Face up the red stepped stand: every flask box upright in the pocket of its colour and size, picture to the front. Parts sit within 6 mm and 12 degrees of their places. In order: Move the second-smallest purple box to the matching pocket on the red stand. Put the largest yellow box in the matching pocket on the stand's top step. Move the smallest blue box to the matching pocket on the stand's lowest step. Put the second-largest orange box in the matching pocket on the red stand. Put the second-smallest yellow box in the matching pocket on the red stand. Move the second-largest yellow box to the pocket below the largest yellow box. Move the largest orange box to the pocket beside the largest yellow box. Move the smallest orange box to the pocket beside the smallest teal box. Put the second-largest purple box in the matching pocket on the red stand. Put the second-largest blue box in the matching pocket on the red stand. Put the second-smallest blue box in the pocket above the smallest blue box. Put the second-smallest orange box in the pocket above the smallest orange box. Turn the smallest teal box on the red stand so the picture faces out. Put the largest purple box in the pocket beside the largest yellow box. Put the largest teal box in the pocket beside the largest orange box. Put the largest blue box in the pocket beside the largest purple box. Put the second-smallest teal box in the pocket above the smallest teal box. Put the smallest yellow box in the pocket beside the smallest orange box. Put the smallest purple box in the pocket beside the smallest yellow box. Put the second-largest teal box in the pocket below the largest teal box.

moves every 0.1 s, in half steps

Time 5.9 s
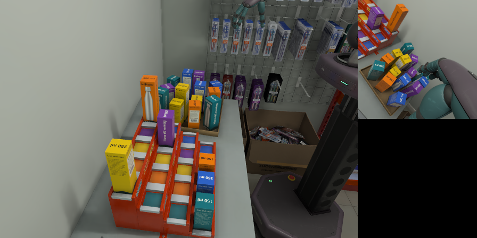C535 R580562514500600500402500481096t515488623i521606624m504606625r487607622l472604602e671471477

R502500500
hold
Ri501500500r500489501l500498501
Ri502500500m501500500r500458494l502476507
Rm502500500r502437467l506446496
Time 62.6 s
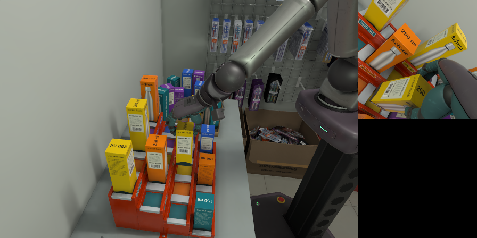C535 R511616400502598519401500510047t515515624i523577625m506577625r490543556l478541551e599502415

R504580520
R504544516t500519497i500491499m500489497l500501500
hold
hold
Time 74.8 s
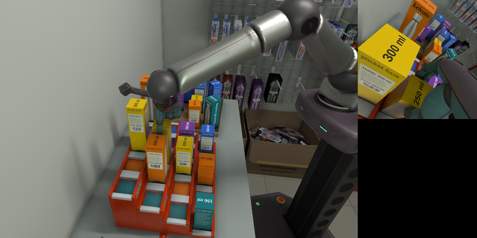C535 R493612404492600501514501599047t515514624i524576625m506576625r490543556l478542550e575529401

hold
Rt501510499i499495499m500495499
R502498502t500501500i500500501m500499500
R502496502t500498500i500502500m500502500
R502490500t500496500i500504500m500504500
R502468502t500493500i500511499m500510500r500499502l500499501
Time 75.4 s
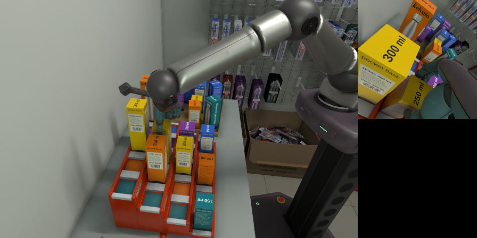C535 R493612404492600501514501599054t515510624i524579626m506579625r490543556l478542551e575529401

R500440508i500509500r500500504l501498505
R492410528t500498500i500505500m500505500r500499504l500499504
R484392552500498502500t500501500r500497504l500500504
R475388578502498504500r500498504l500499504
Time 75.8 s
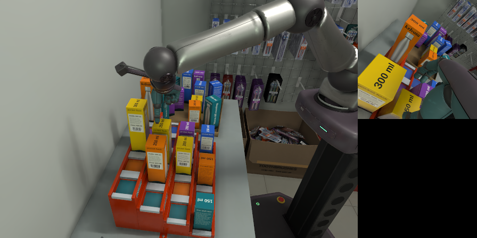C535 R491597408492600501514501599065t515506624i524587626m506586625r490540562l478540556e577525403

R473398600r500499505
R469420616502500504500l501499503
R467442630500500504500e491492560
R465464638500500506500e485500564
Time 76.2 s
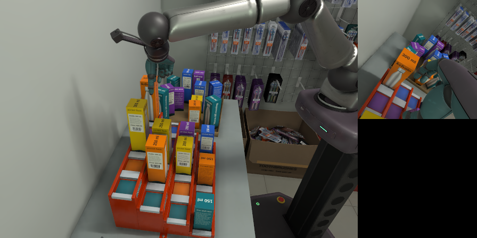C535 R486585427490599501513500599065t515507624i524587626m506586625r490540566l479539559e577521411

R465482638e481508562
R469500620502498506500e482512550
R475514594
R487516556
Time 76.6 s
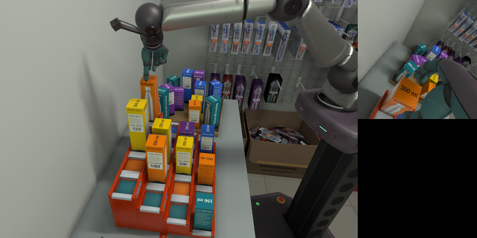C535 R480585446487599501512500599064t515507624i524587626m506586625r490540566l479539559e574522420

R496510526
hold
hold
hold
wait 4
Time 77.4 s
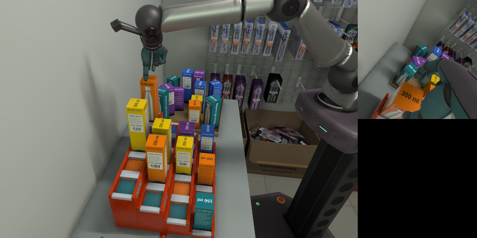C535 R479585448487599502512500599064t515507624i524587626m506586625r490540566l479539559e574523421

R504510500
R504522500
R502536500
R502542500
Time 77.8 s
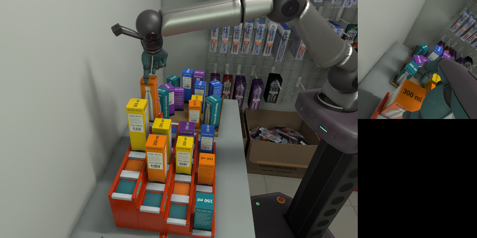C535 R479589448487599502512500599064t515507624i524587626m506586625r490540566l479539559e574523421

R502540500
R504534500
hold
hold
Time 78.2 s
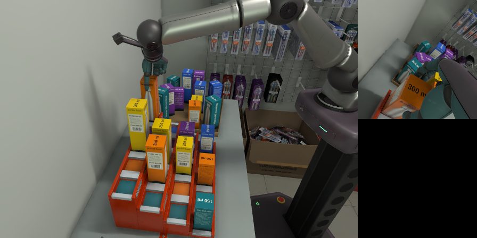C535 R480595448487599502512500599064t515507624i524587626m506586625r490540566l479539559e573525420

R502502502
hold
hold
hold
Rt500505500i500496500m500495500
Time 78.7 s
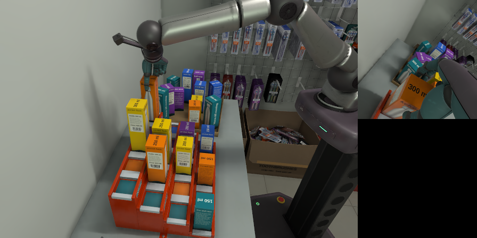C535 R479595448487599502512500599064t515507624i524587626m506586625r490540566l479539559e573525420

R502500502500500502500
Rt500505500i500495500m500495500
Rt500504500i500495500m500495500
R502500500t500504500i500495500m500495500
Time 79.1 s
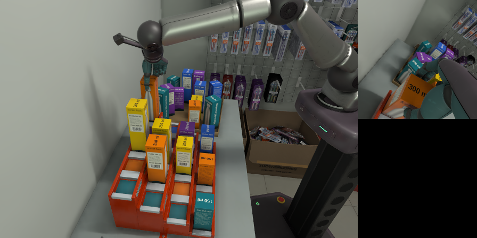C535 R479595448486599502512500599052t515513624i524580626m506579625r490540566l479539559e573525420

Rt500504500i500495500m500495500
Rt500499500i500495500m501500500
R502498500t500504500i499498500m500498500
R502492500t501513498i499496499m500495498r500500498l500500498
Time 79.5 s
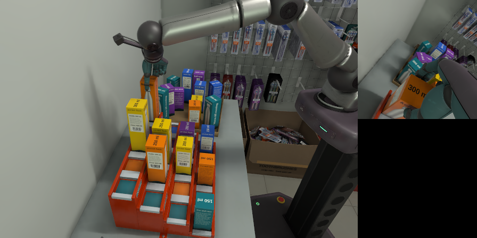C535 R479595448486599502512500599050t515513625i524577626m506578625r490540566l479539559e573525420

R502484502t501520497i499493499m499492498r500500497
R504464502t501519497i499492499m500491498r500500497l501500497
R504450502t501519497i499489499m500489498r500500497
R504450502t501519497i499489498r500500497l501501498
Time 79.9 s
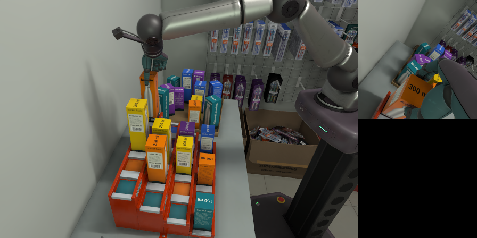C535 R479590448486599502512500599047t515515624i524577626m506577625r490540562l479539556e574523420

R502462502r500500497l500500498
R502476502t501520497r500500497l500500498
hold
Ri499491499r500501497l500501498
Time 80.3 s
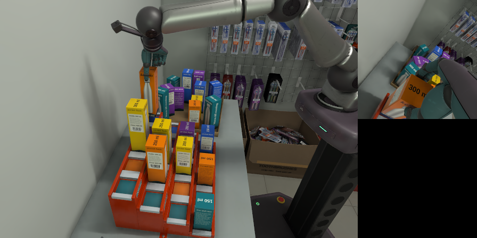C535 R479586448486599502512500599047t515514624i524577625m506577625r490540559l479540554e574523421

hold
hold
R502472486500490498500r499501499l500501499
R502444470500480498500
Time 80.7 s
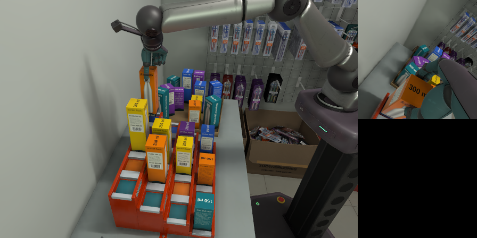C535 R479585447486599502510500600047t515515624i523577626m506577625r490541557l478541552e574522421

R500406454500464496500
R502384448500452496500r500502499l500501499
R501370442500442494500
R501368436500434494500
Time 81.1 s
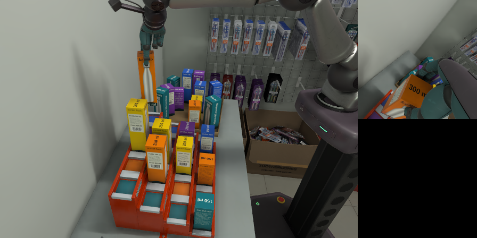C535 R479566438489599498482500598047t515515624i523577626m506577625r490543556l478542551e580516420

R499372428502430494500
R497378420502428494500
R495390408502428494500
R493406394502428494500
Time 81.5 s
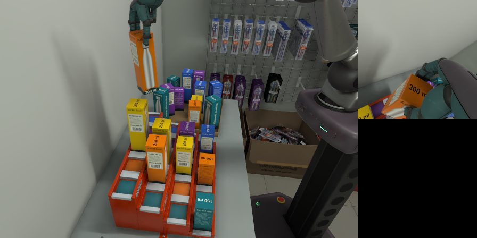C535 R479546423495600496444500583047t515515624i523577626m506577625r490543556l478542551e586511419

R491432378504428496500
R489458366504428496500
R485484360506430496500
R481506362504432498500
